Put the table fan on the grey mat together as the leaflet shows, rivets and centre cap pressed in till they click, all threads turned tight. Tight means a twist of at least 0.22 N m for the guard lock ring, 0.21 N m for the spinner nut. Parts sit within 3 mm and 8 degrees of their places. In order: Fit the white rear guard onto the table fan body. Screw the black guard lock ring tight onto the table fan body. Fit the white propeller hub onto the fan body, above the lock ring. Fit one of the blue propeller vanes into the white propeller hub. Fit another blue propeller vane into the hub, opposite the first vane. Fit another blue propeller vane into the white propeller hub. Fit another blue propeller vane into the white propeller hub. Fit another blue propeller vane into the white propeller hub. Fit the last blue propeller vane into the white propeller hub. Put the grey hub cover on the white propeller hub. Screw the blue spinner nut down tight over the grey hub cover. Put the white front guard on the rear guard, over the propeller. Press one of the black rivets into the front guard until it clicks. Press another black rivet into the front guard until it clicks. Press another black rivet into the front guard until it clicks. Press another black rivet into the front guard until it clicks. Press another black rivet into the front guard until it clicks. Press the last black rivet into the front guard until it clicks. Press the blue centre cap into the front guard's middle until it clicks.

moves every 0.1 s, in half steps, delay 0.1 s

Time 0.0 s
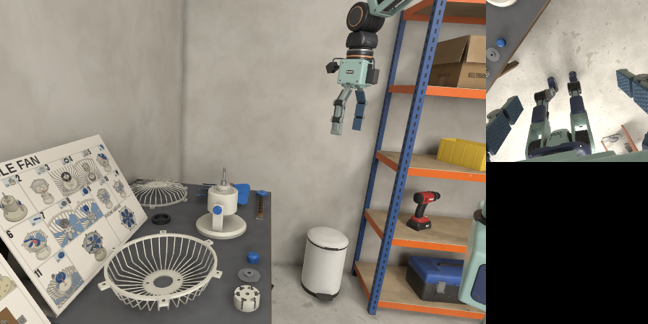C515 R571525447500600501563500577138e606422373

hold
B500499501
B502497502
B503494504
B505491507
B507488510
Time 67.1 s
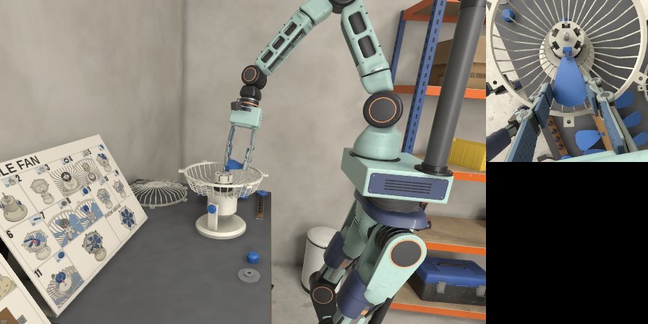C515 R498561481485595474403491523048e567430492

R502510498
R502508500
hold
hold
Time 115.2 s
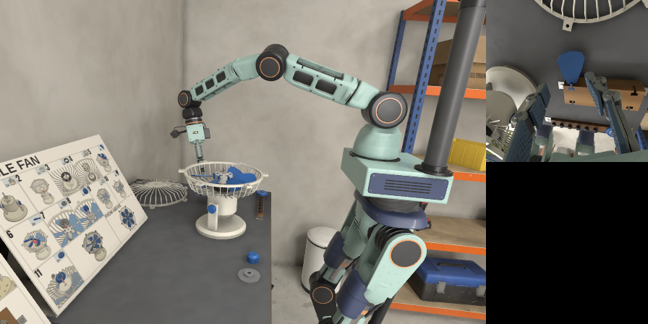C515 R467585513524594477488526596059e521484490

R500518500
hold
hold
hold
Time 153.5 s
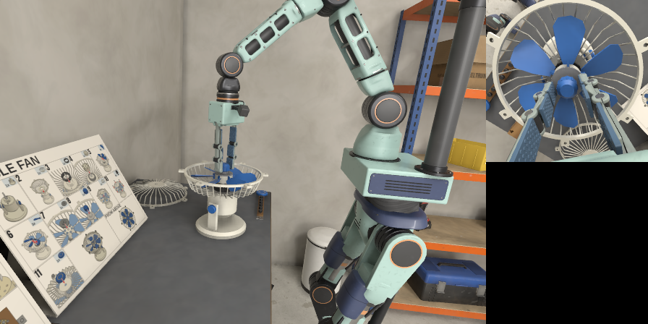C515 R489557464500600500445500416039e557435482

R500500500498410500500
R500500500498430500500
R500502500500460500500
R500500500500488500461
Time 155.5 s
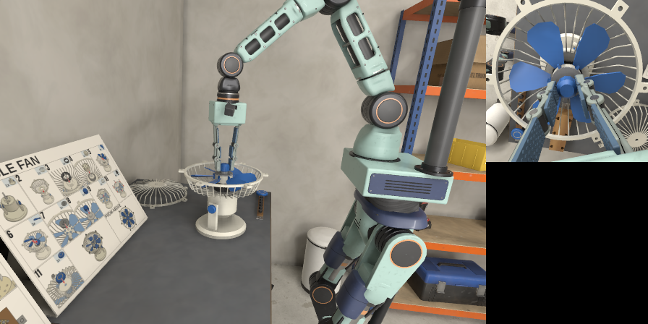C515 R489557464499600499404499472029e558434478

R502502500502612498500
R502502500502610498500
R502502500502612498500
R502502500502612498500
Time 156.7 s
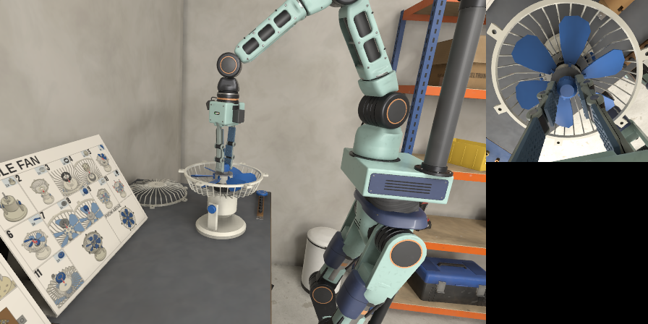C515 R489557464499600500563501578029e559435461

R502504500502612498500
R502504498502612500500
R502504498502612498500
R502504498502610498500
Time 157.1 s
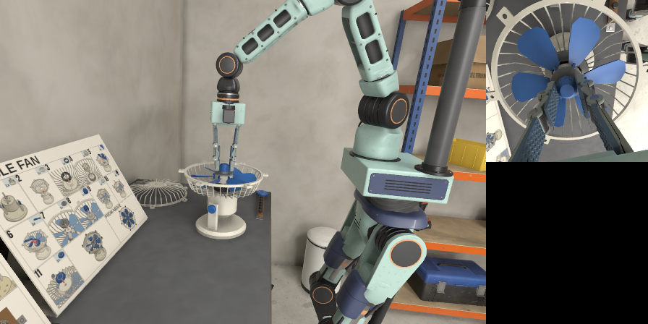C515 R489557464499600500600501505029e560436454

R502504498502610500500
R500504500500610500500
R500504500500610500500
R500504500502608500500
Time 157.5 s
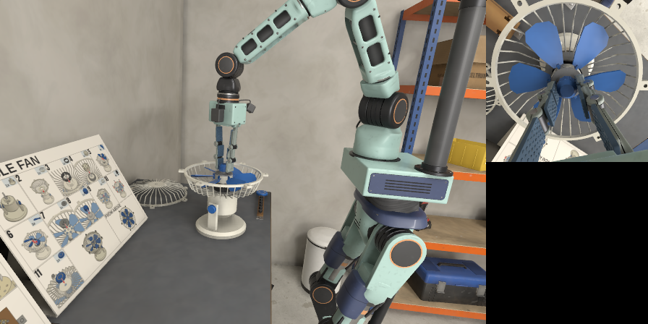C515 R489557464500600500570500429029e560438447

R500504500502590498500
R500504500502572498500
R500504500502540500500
hold
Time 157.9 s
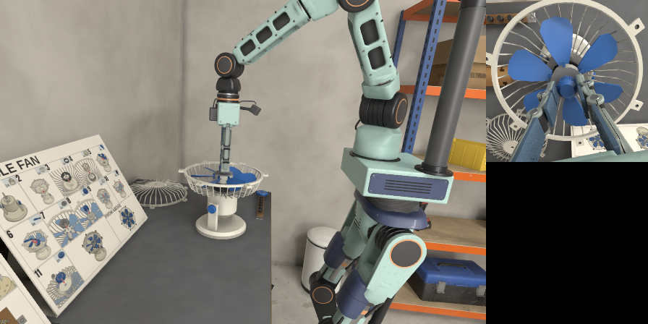C515 R489558464500600500508500400029e560441440

hold
R500504500500500500510
hold
hold
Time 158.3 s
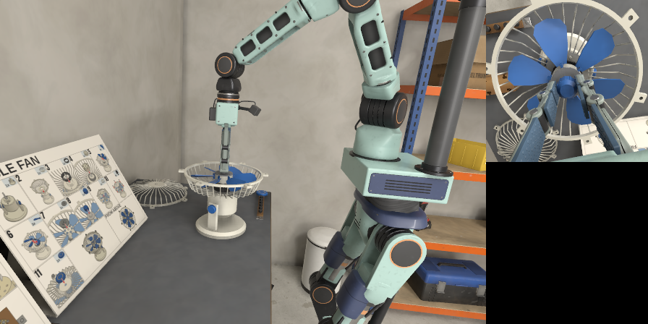C515 R489558464500600499501499400030e560441440

hold
R500500500500494500500
R500500500500470500500
R500500500500442500500
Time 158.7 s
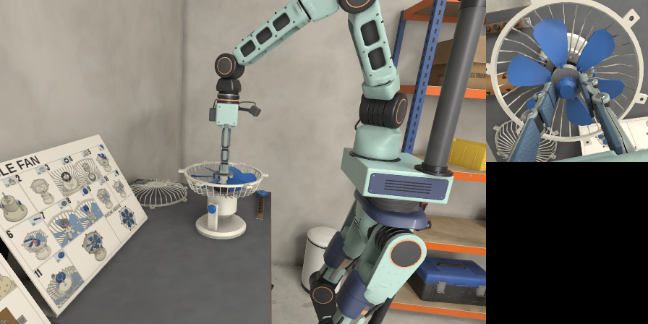C515 R489558464500600500503500400039e560441440

R500498500500416500500
R500498500500398500500e500490528
R500500500500392500500
R500500500500390500500
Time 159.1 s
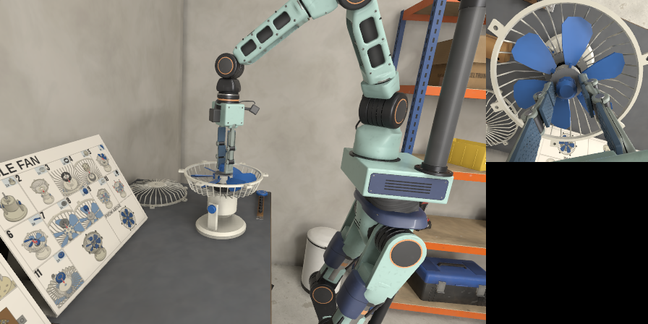C515 R489558464500600500559500419039e560439445

R500500500498388498500
R500500500498388498500
R500500500498392500500
R500500500498390500500
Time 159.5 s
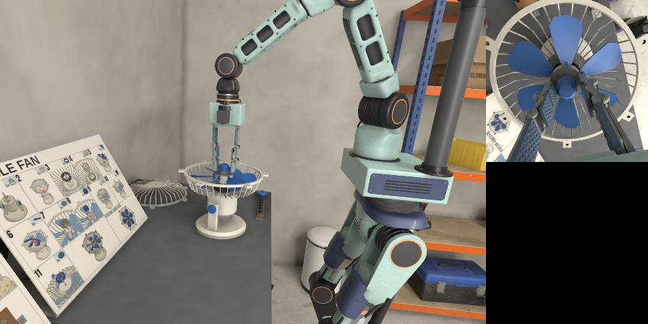C515 R489558464500600500600500491039e559437453

R500500502500392500500
R500500500500390500500
R500500500498388500500
R500500500498390500500
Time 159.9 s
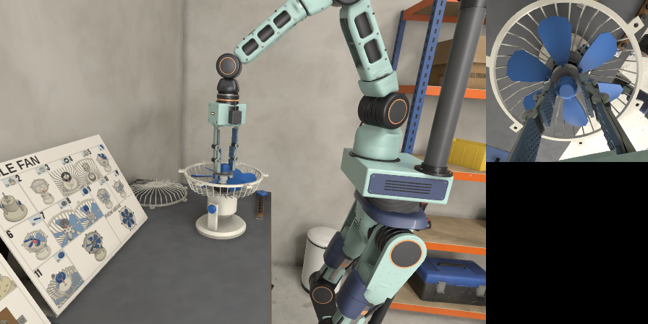C515 R489558464500600500573500568039e559435459

R500500500498390500500
R500500500498390500500
R500500500500390500500
R500500500500392500500
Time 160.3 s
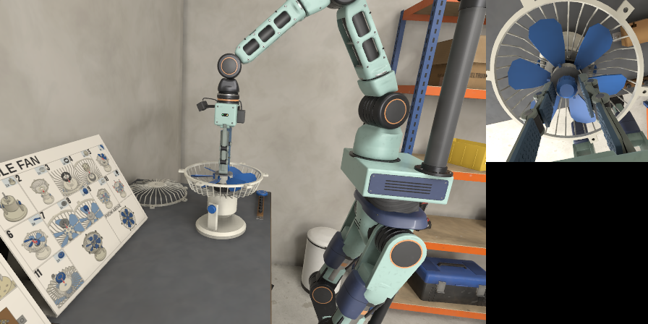C515 R489558464500600500497500600039e559434466

R500500500498392498500
R500498500498392500500e497500518
R500500500500388500500
R502500498500388500500
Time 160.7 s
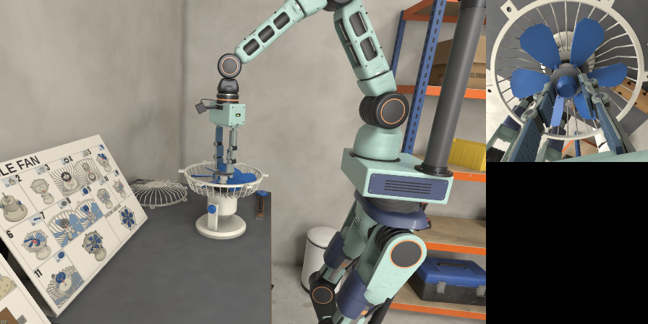C515 R489558464500600500424500565039e558434471

R500500500498390500500
R500500502498392500500
R500500500498390500500
R500500500500390500500
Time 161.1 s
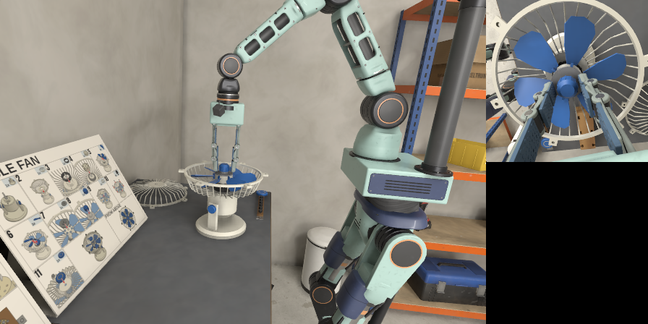C515 R489558464500600500401500486039e557434477

R500500500500392500500
R500500500498392500500
R500500500498390500500
R500500500498392500500
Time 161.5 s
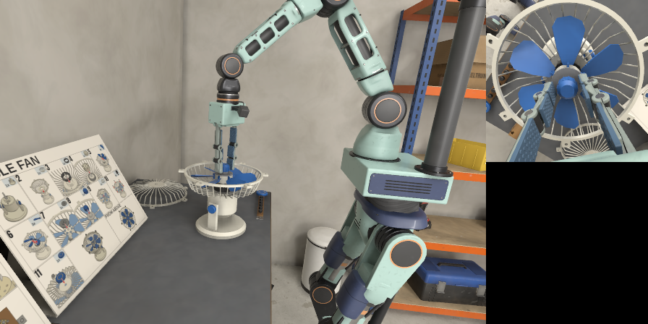C515 R489558464500600500444500417039e557435483

R500500500498410500500
R500500500500430500500
R500500500500462500500
R500500498500486500461
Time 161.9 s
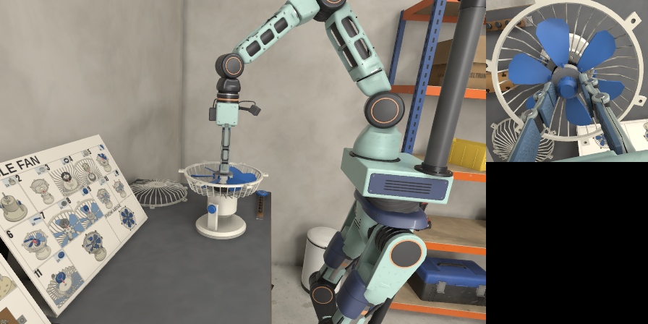C515 R489558464500600500511500401039e556437489

hold
R500500500
hold
R500500500498504500500
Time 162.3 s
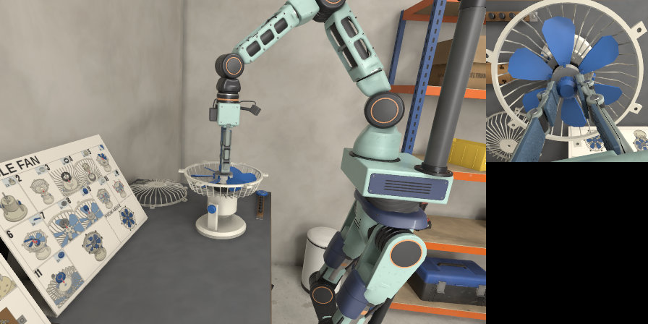C515 R489558464500600500517500402029e556437489

R500500500498516500500
R500500500500534500500
R500500500500562500500
R500500500500588500500
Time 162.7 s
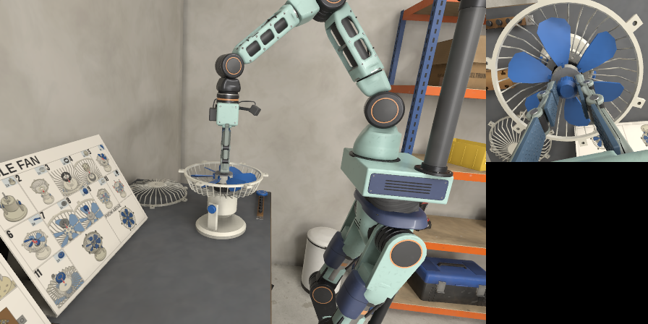C515 R489558464500600500504500400028e556437488

R500500500502602500500
R500502500502608500500
R500502500502610500500
R500502500502612500500
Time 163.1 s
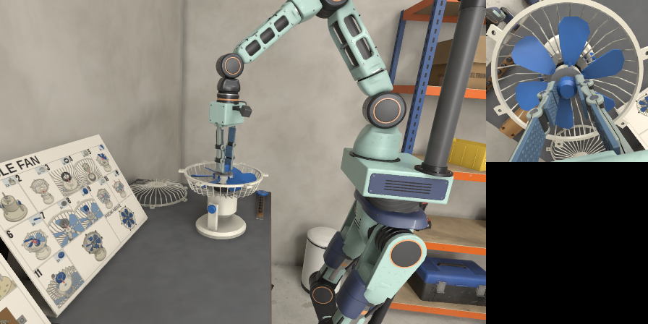C515 R489558464500600499436499423028e557435483

R500502500502608498500
R502502500502610498500
R502502500502608498500
R502502500502610498500
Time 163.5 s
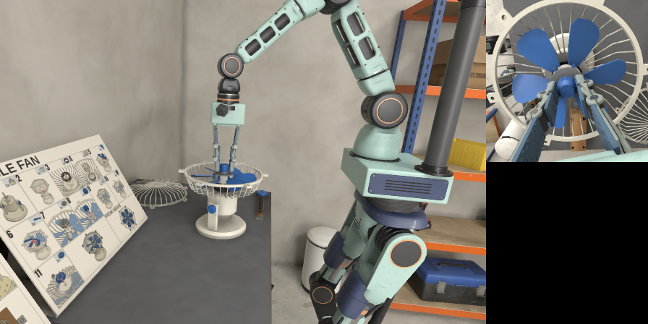C515 R489558464499600499400499497028e558434477

R502502500502610498500
R502502500502610498500
R502502500502610498500
R502502500502608498500
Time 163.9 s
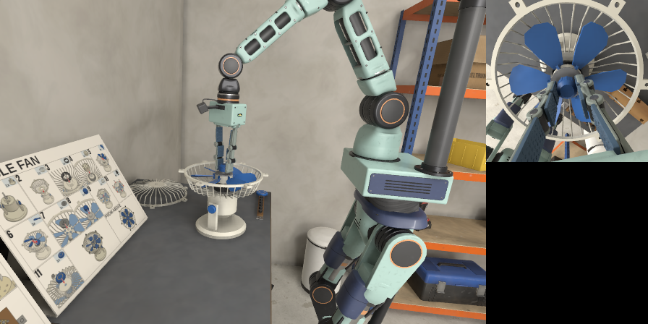C515 R489558464499600500432499573028e558434471

R504502500500610498500
R504502500500608498500
R504502500500610498500
R504502500500612498500
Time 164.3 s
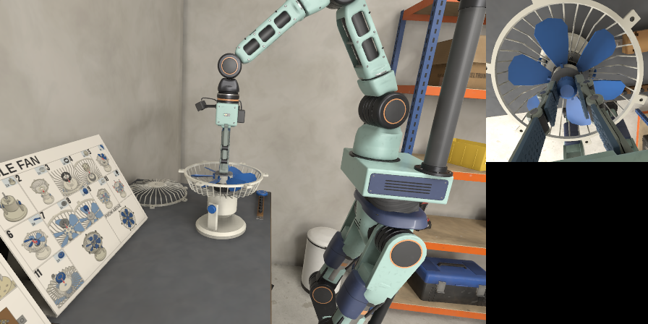C515 R489558464499600500507500600028e559434466

R504502500500610498500
R504502498500610498500
R504502498500608498500
R504502498500608498500
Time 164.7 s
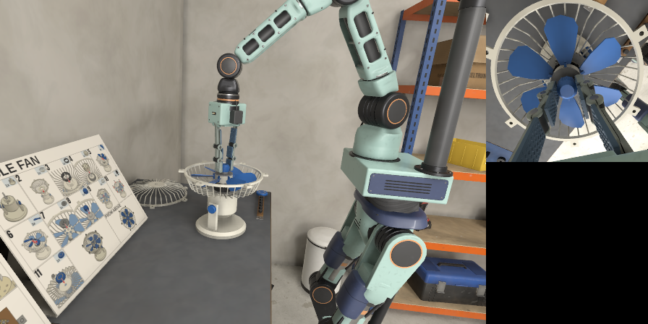C515 R489558464499600500580501560028e559435460

R502504498500612498500e500510462
R502504498502610498500
R502504498502610498500
R502504498500608498500
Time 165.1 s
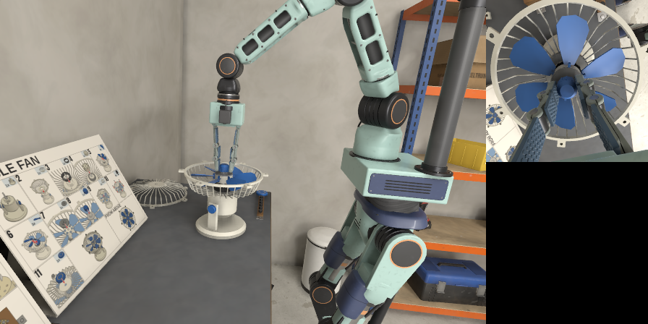C515 R489558464499600500598501480028e560437453

R502506498500608498500
R500506498500604498500
R500506498500598498500
R500506498500590498500
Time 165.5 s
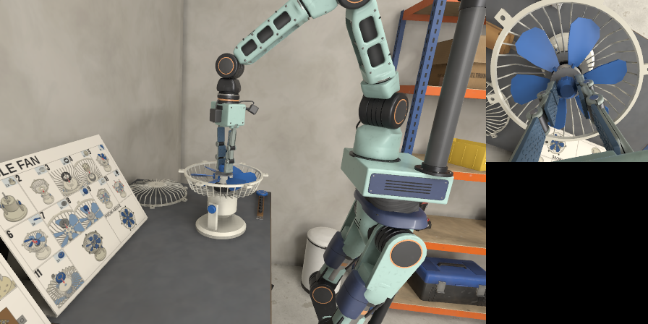C515 R489558464499600500553500415028e560439446

R500506500500568500500
R502506500500542500500
R502504500502522500500
hold
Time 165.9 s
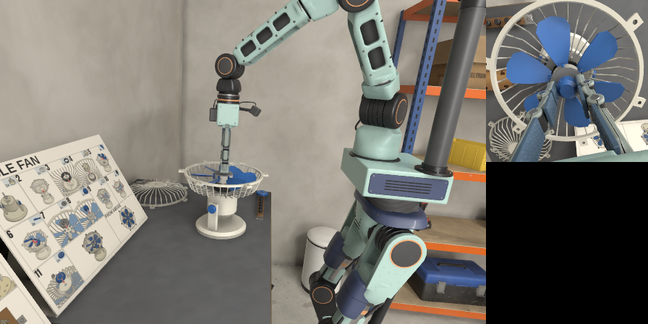C515 R489558464499600499505499400030e560441441

hold
R500504500500512498500
R500504500500526498500
R500504500500530500500
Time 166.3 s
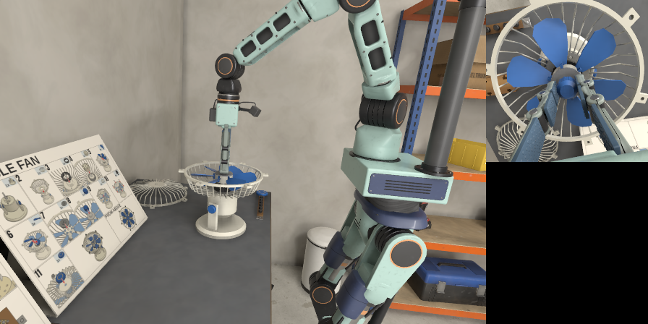C515 R489558464500600500498500400029e560441440

R500504500500528500500e499512478
R500504500500516500500
hold
hold
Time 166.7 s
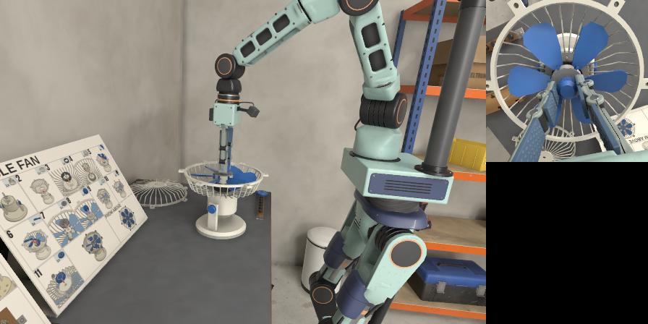C515 R489558464500600500480499402029e560443437

hold
R498504500500502500510
hold
hold
hold
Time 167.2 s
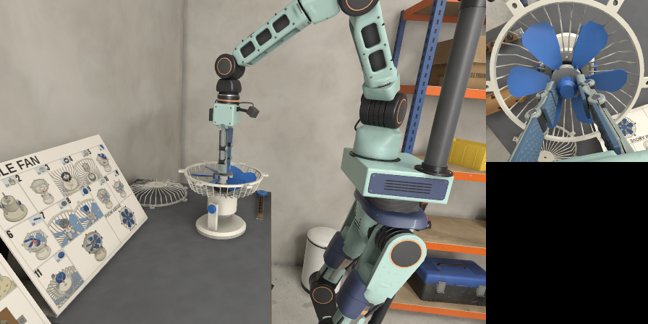C515 R489559464499600499479499402036e560443437

R502500500502496500500
R500500500500484500500
R500500500500466500500
R500498500500438498500
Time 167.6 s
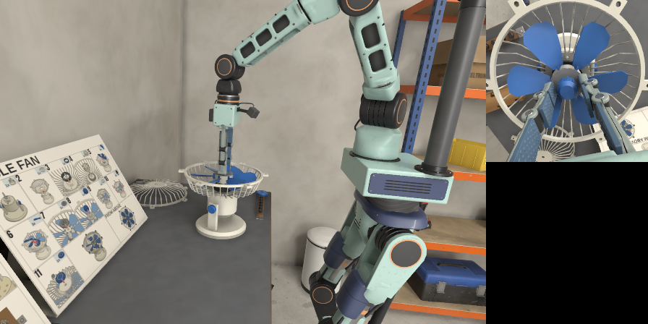C515 R489559464500600500484500401039e560443437

R500498500500416498500
R500498500498406500500
R500498500498410500500
R500500500500430500500
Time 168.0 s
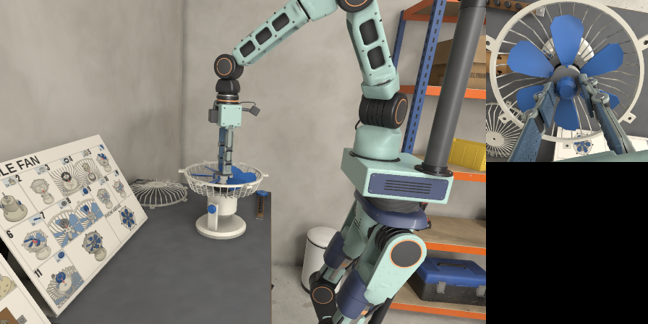C515 R489558464500600500541500409039e559440443

R500500500500456500500
R500500500500478500500
R500500500500494500461
hold
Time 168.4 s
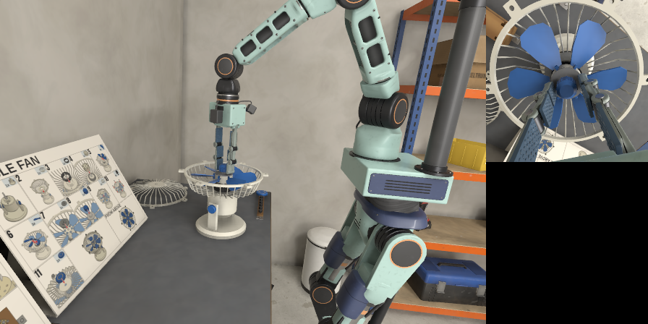C515 R489558464500600500572500431039e559439447

hold
hold
R502500500500504500500
R502502500500516500500
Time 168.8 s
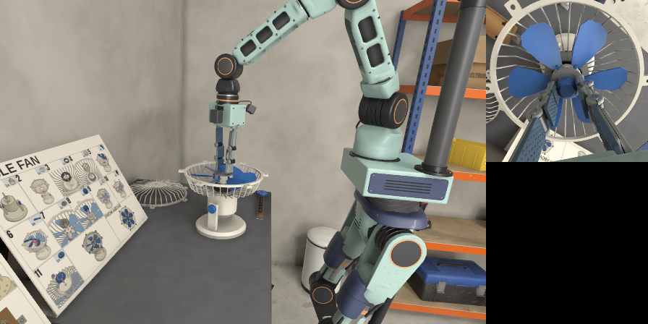C515 R489558464500600500572500431029e559439447

R502504500500532500500
R502504500500554500500
R502504500500570500500
R500502500500576500500
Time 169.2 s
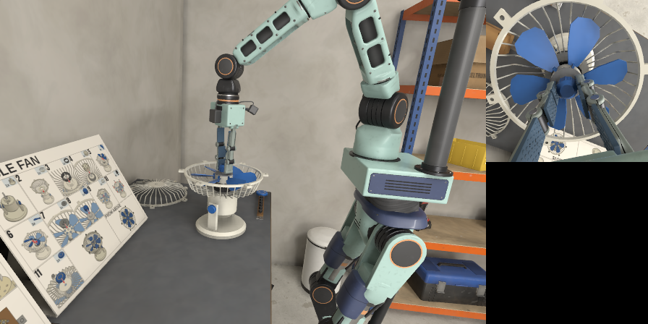C515 R489558464500600500555500417030e560439445

R500502498500570500500
R500502500500554500500
R500502500502536500500
R498500500500518500500
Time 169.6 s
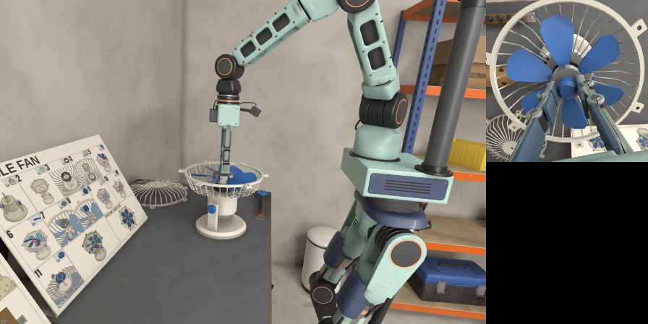C515 R489559464500600500510500401030e560441440

R498500500
R498500500500502500500
hold
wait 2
R498500500500502500510
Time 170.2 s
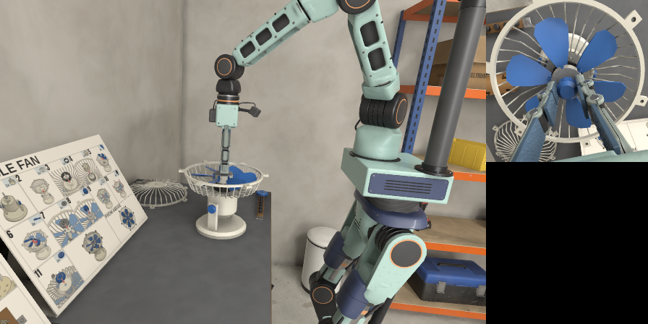C515 R489559464500600500503500400029e559442440

hold
hold
hold
R502500500500498500500
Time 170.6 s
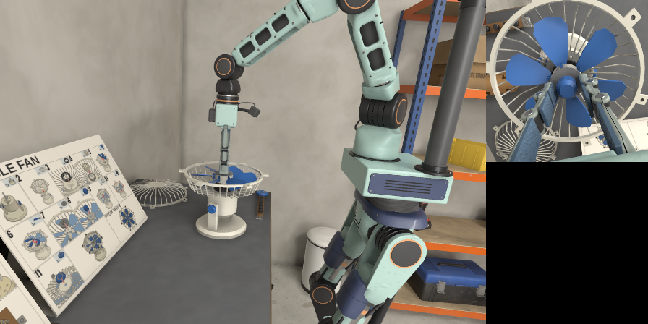C515 R489559464500600500502500400039e559442439

R502500500500484500500
R500500500500466500500
R500500500500438500500
R500498500500414500500
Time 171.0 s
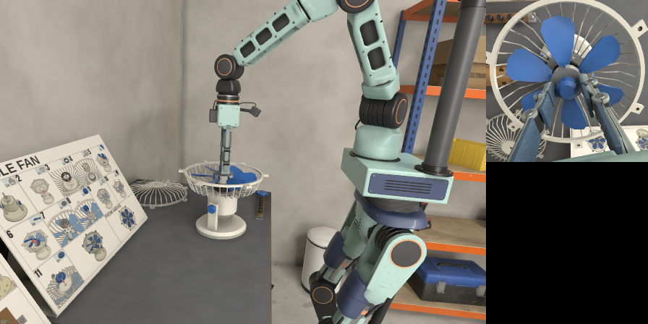C515 R489559464500600500521500402039e559441441

R500498500498406500500
R500498500498408500500e500490526
R500498500500428500500
R500500498500454500500
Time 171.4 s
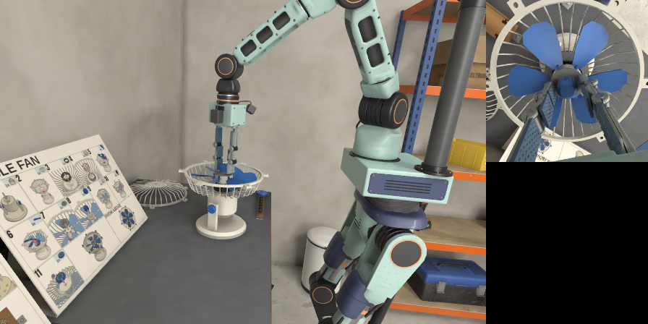C515 R489558464500600500578500438039e559439447

R500500500500478500500
R500500500500494500461
hold
R500500500
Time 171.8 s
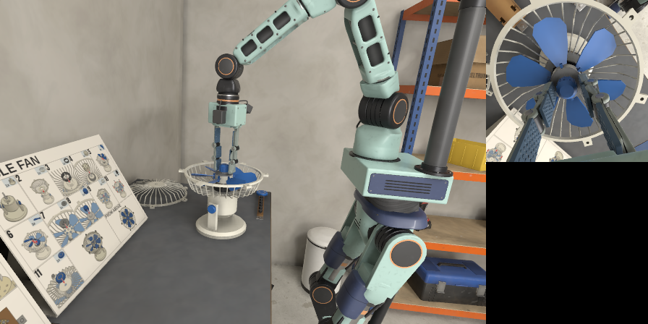C515 R489558464500600500587500450039e560438448

hold
hold
hold
hold
hold
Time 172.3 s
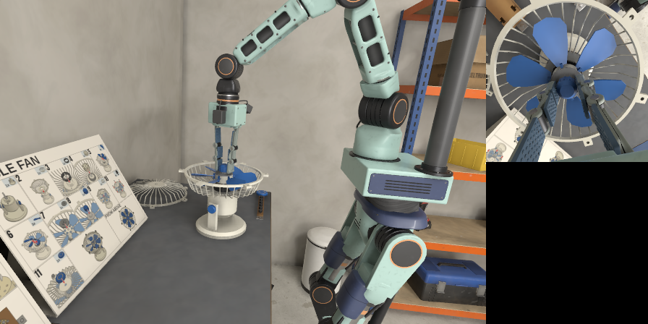C515 R489558464500600500587500450029e560438448

R500500500500502500500
R500502500500514500500
R500504500500532500500
R500504500500552500500
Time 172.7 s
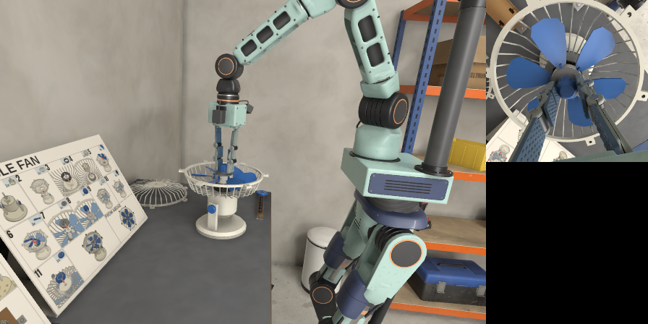C515 R489558464500600500583500444029e559438448

R500504500500568500500
R500502500500574500500
R500502500500572500500
R500502500502554500500
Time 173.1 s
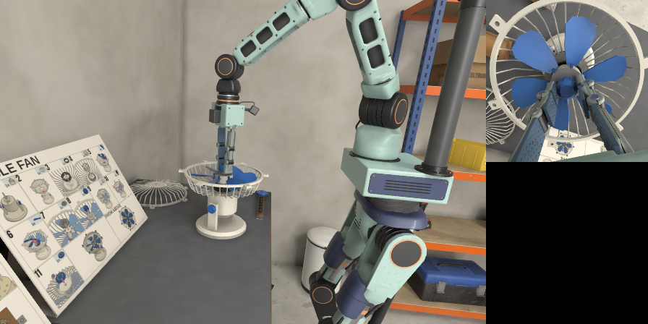C515 R489559464500600500547500412030e560440444

R500502500502534500500
R500502500500518500500
hold
hold
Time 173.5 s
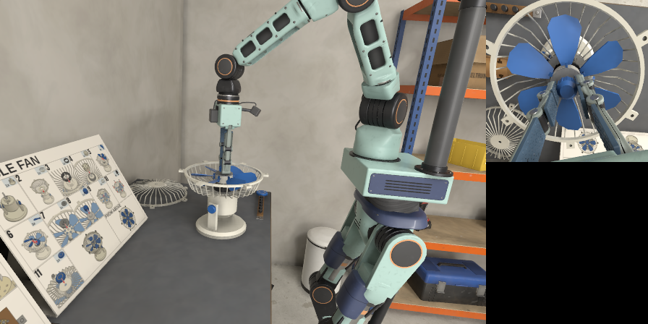C515 R489559464500600500526500404029e560441441

hold
R500502500500500500510
hold
hold
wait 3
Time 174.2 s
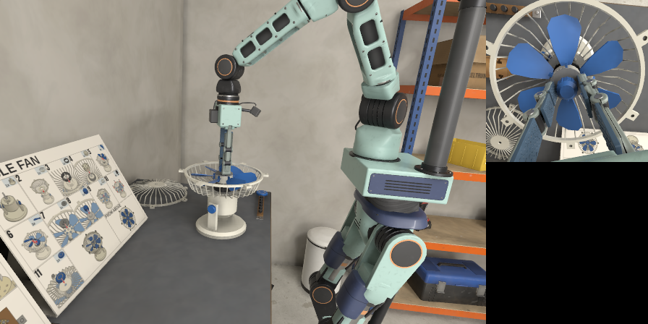C515 R489559464500600500526500404038e560441441

R500498500500498500500
R500498500500486500500
R500500500500472500500
R500500500500450500500
